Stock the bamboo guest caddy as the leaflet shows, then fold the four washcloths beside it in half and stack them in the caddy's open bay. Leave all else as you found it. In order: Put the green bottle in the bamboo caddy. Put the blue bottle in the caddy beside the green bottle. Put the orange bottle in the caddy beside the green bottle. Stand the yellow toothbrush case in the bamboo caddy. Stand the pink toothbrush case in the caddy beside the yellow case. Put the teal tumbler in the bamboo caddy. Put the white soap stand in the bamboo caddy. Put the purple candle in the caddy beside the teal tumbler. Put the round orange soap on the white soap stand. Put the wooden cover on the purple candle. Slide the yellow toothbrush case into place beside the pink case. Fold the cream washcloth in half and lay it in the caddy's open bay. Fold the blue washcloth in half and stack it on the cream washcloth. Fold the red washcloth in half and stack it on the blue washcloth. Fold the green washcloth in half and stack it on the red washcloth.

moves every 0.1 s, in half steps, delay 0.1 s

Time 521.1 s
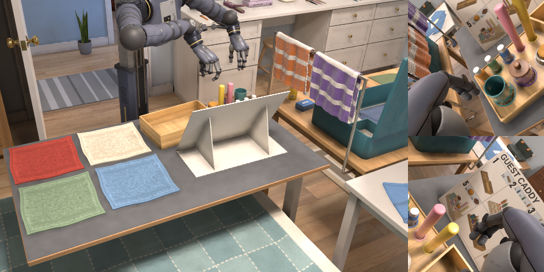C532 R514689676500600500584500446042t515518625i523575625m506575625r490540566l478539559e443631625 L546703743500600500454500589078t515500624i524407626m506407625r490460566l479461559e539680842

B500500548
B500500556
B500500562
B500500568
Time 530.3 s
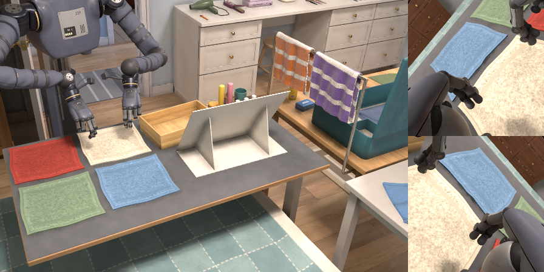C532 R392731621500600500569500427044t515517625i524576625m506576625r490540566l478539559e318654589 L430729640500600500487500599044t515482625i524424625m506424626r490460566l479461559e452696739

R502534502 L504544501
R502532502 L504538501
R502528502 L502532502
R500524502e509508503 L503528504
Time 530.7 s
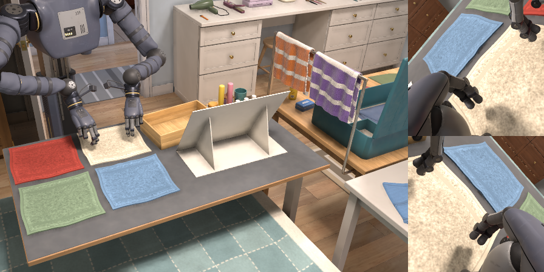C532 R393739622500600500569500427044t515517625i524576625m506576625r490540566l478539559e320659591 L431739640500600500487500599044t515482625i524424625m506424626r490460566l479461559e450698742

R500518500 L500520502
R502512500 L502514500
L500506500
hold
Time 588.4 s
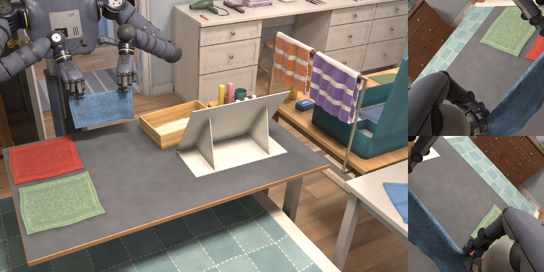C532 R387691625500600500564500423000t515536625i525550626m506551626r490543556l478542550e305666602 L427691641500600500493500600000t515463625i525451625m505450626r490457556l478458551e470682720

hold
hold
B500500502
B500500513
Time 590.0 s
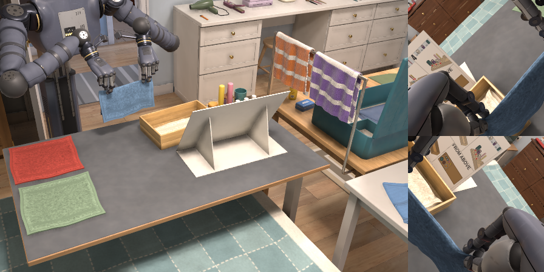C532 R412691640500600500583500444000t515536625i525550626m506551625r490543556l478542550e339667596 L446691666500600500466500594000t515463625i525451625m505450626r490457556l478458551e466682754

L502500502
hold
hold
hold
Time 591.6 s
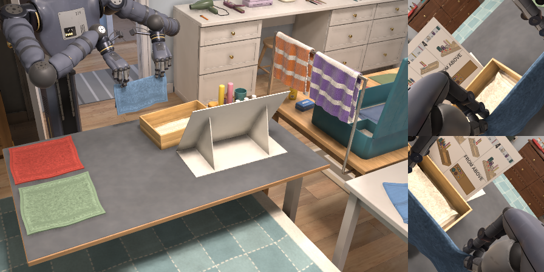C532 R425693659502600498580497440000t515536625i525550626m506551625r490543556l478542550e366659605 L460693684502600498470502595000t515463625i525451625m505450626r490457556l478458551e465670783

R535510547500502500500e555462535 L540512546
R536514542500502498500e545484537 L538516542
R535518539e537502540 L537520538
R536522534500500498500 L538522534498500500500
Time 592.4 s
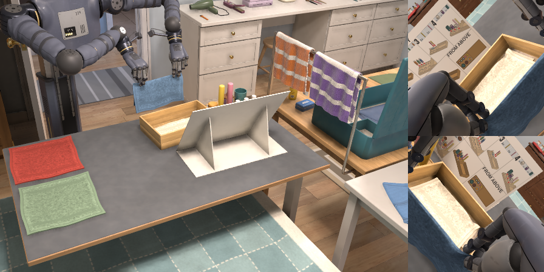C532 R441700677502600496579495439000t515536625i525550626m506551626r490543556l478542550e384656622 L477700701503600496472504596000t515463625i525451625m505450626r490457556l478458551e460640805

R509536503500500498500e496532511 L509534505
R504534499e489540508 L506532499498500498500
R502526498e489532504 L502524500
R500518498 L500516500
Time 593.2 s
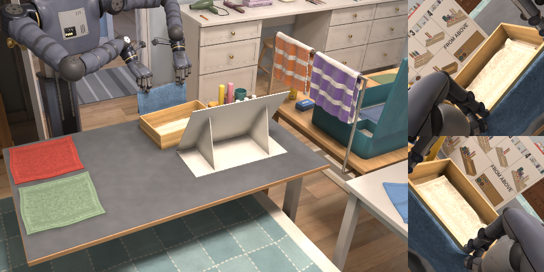C532 R444710678504600495579494439000t515536625i525550626m506551626r490543556l478542550e383664625 L480710702504600494473507596000t515463625i525451625m505450626r490457556l478458551e459643805

L500500500
hold
hold
R498500498
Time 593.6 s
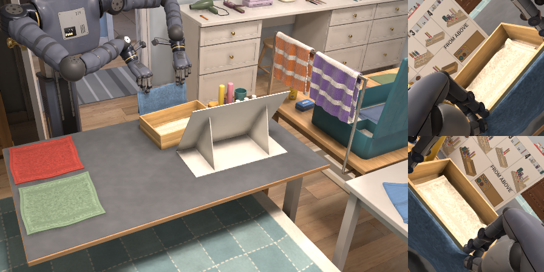C532 R444710679504600494579493439000t515536625i525550626m506551626r490543556l478542550e384664625 L480710703504600494473507596000t515463625i525451625m505450626r490457556l478458551e459643805

hold
hold
hold
hold
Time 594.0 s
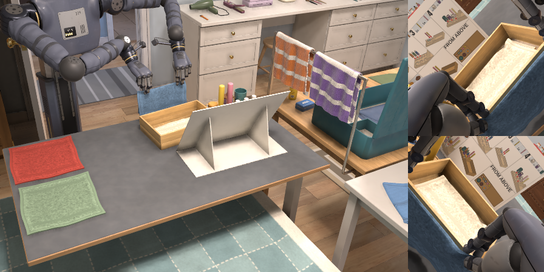C532 R444710678504600494579493439000t515536625i525550626m506551626r490543556l478542550e384664625 L480710702504600494473507596000t515463625i525451625m505450626r490457556l478458551e459643805

hold
hold
hold
hold
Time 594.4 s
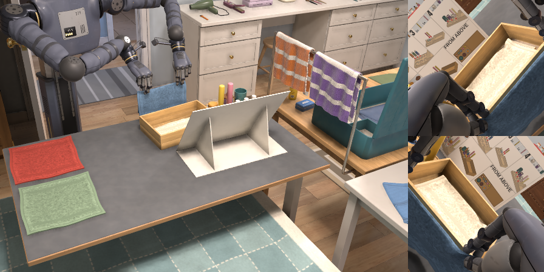C532 R444710678504600494579493439000t515536625i525550626m506551626r490543556l478542550e384664625 L480710702504600494473507596000t515463625i525451625m505450626r490457556l478458551e459643805

hold
R505502491500500498500 L507502493498500498500
R511506482498500498500e489516496 L511506484
R518512475495500497500e485524496 L518510475497500496500
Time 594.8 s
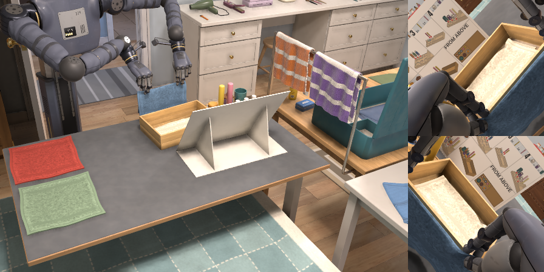C532 R444710678504600494579493439000t515536625i525550626m506551626r490543556l478542550e383664625 L480710702504600494473507596000t515463625i525451625m505450626r490457556l478458551e459644805

R521514468495500497500e486516492 L523514468495500497500
R524514461493500495500e484516491 L524516461493500497500
R527516457493500495500e483522493 L527516459493500495500
R527518459493500495500 L528516461493500493500
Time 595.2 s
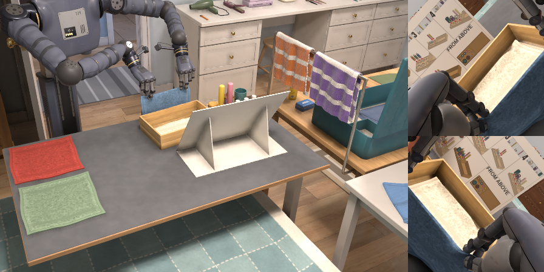C532 R449713671506599490578489439000t515536625i525550626m506551626r490543556l478542550e380668624 L485713695506599490473511596000t515463625i525451625m505449626r490457556l478458551e459659800

R525520459493500495500 L526518461493500493500
R524520461491498493500 L524520463491500493500
R524524463488498492500 L522524466491500493500
R522526466488500492500 L521526470490500492500
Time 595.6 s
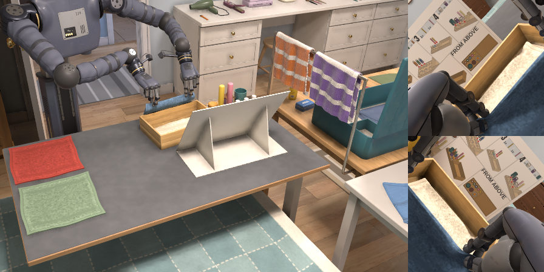C532 R455717662510598485578483440000t515536625i525550626m506551626r490543556l478542550e378670622 L491717686510598484474518595000t515463625i525451625m505449626r490457556l478458551e459671793

R520526466488500492500 L521526470488500492500
R521528468488500492500 L521528470488500492500
R521528468488500492500 L521528468488500492500
R519528468490500492500e500502502 L521526470488500492500
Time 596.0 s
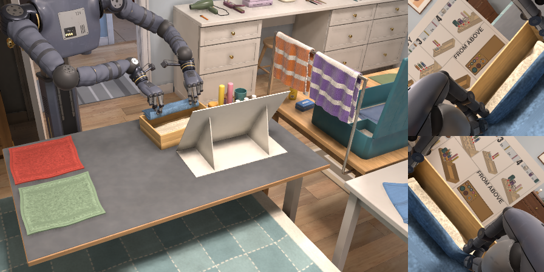C532 R460723655515596476577473442000t515536625i525550626m506551626r490543556l478542550e377672623 L496723679516596477475527593000t515463625i525451625m505449626r490457556l478458551e457678788

R519526470490500492500e498504502 L520524472489500494500
R520524472491500493500e493518507 L518524473491498493500
R518524475491500495500e488528510 L518524475493498493500
R518522473493498493500e486532513 L518524475493500495500
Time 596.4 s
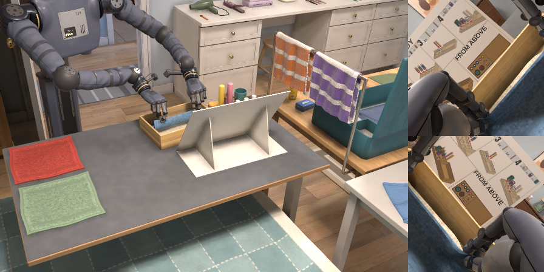C532 R465729648520593470575465444000t515536625i525550626m506551626r490543556l478542550e377674624 L500729672521593469476535591000t515463625i525451625m505449626r490457556l478458551e456684782

R516522475493500493500e484530513 L518522475493500495500
R512520478e490524512 L515518479495500497500
R511514482e491518508 L511512484
R511508484e493514507 L510508486
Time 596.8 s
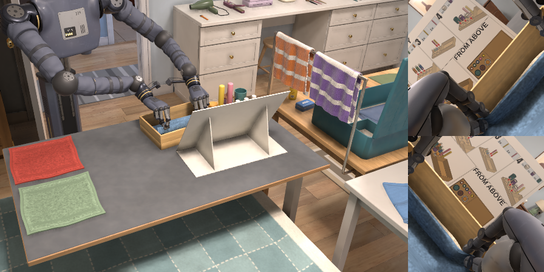C532 R468734642523591465574460445000t515536625i525550626m506551626r490543556l478542550e374680627 L504734666523591465477540589000t515463625i525450626m505449626r490457556l478458551e456687776

R508508486e493512505 L508506488
R507506491 L505506491
R503504493 L503504495
R501502496 L504500497
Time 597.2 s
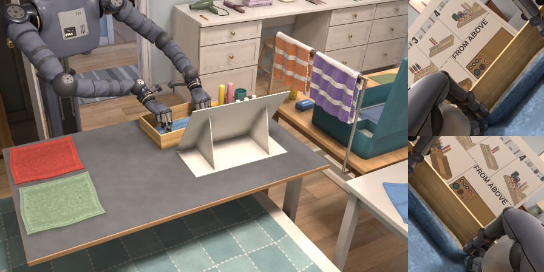C532 R470736640523591465574460445000t515536625i525550626m506551626r490543556l478542550e373682628 L506736664523591465477540589000t515463625i525450626m505449626r490457556l478458551e457688773

R500500498
L500500500
hold
hold
R498494500502498502500 L498494502502500502500
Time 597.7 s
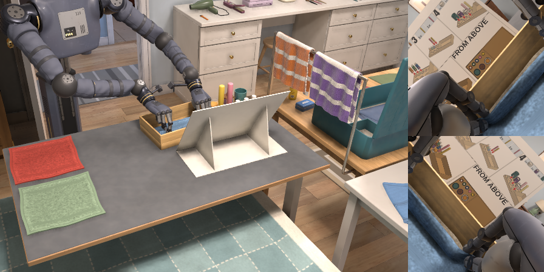C532 R470736639523591465574460446000t515536625i525550626m506551626r490543556l478542550e373682628 L506736663523591465477540589000t515463625i525450626m505449626r490457556l478458551e457688772

R498486502505498503500 L498486502505500503500
R497478505507500505500 L499476504507500505500
R497472505509500507500 L497470505509500507500
R497468505510500508500 L495468507511500506500
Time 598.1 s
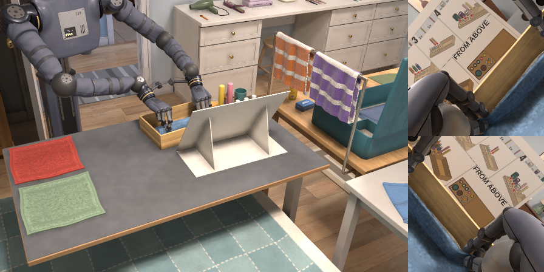C532 R470732640521593469575465444000t515536625i525550626m506551626r490543556l478542550e373681627 L506732664521593469476535590000t515463625i525450626m505449626r490457556l478458551e458687773

R495466505512500508500 L495468507512500508500
R493468507514500508500 L495468507512500508500
R492470510512500508500 L493470509514500508500
R492472512512500508500 L492472512514500508500
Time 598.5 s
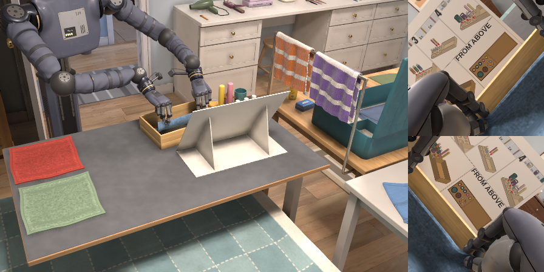C532 R469726642515596478577474442000t515536625i525550626m506551626r490543556l478542550e373678624 L504725666515596477474526593000t515463625i525451625m505449626r490457556l478458551e461683773

R492474512514500510500e505484491 L490476514514500510500
R490476514514500510500e505484493 L490476514514502510500
R488478514512500508500 L490478514512500508500
R488482514509500507500 L490482514509500507500
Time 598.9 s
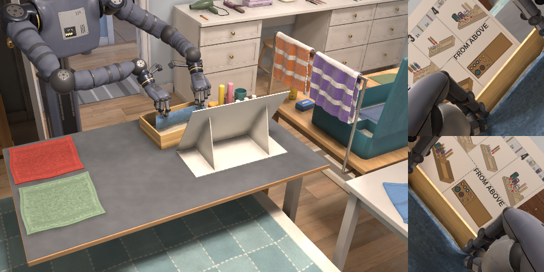C532 R466720645509599487578485439000t515536625i525550626m506551626r490543556l478542550e374676622 L502720669509599487473515595000t515463625i525451625m505449626r490457556l478458551e464679773

R488488514509500507500 L489486516509500507500
R491494516507500505500 L489492518509500505500
R489496516505500505500 L489496516507500503500
R487498519505500505500 L489498516505500503500
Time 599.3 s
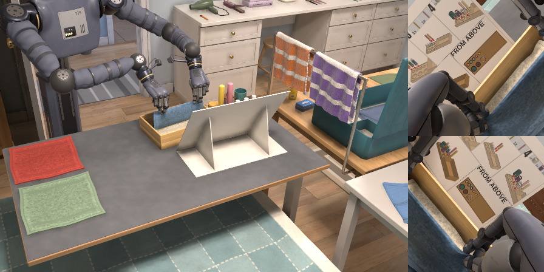C532 R464718649505600493579492439000t515536625i525550626m506551626r490543556l478542550e374675622 L499718673505600494472507596000t515463625i525451625m505450626r490457556l478458551e465676774

R489500518505500503500 L489498518505500505500
R489500516505500503500 L489500518505500505500
R489498516505500503500 L489500516505500503500
R489498516505500503500 L490500514505500503500
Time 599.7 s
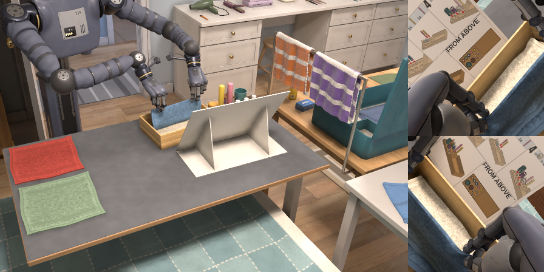C532 R461718653502600497579497438000t515536625i525550626m506551626r490543556l478542550e374676623 L497718677502600497472503596000t515463625i525451625m505450626r490457556l478458551e465675777

R490500514505500503500 L492500514
R492500510i494483492 L494500511502500502500
R495500507 L495498507502500502500
R496500503502500500500
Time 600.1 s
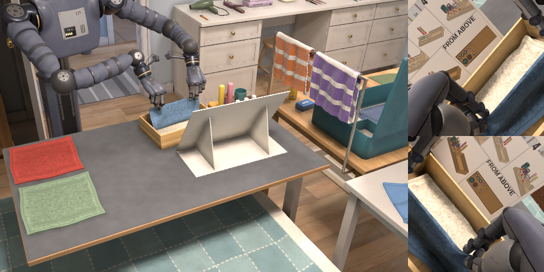C532 R459717656500600499579499438000t515536625i525551626m506551626r490543556l478542550e374677624 L495718680500600500472501596000t515463625i525451625m505450626r490457556l478458551e465674779

hold
L500500500
hold
hold
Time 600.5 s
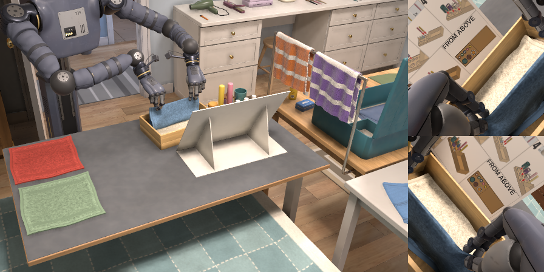C532 R459717656500600500579500438000t515536625i525551626m506551626r490543556l478542550e374677624 L495717680500600500472500596000t515463625i525451625m505450626r490457556l478458551e465673779

hold
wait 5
R502500498498500500500 L502500498
R503502493 L503502495
R505504491498500498500 L505504491498500498500
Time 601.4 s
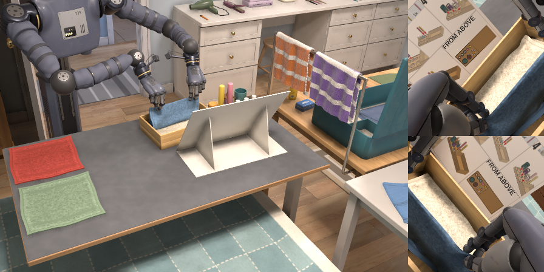C532 R459718656500600499579499438000t515536625i525551626m506551626r490543556l478542550e374677624 L495718680500600500472500596000t515463625i525451625m505450626r490457556l478458551e465673779

R506504489497500496500 L506504489495500497500
R506506489495500497500 L506506489495502497500
R506510489495500497500 L508508488495502497500
R508512488495500497500e501496496 L508512488495500495500
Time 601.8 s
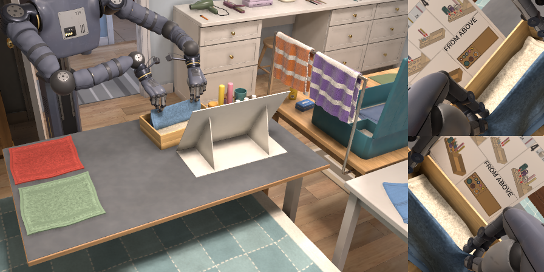C532 R461719653502600497579496438000t515536625i525551626m506551626r490543556l478542550e374677623 L497719677502600497473504596000t515463625i525451625m505450626r490457556l478458551e465675778

R506516489493500497500 L507516491495498495500
R506516489493498495500 L507518491493500495500
R507516491493498495500 L507516491493500495500
R506518489491500495500 L506518489491500495500
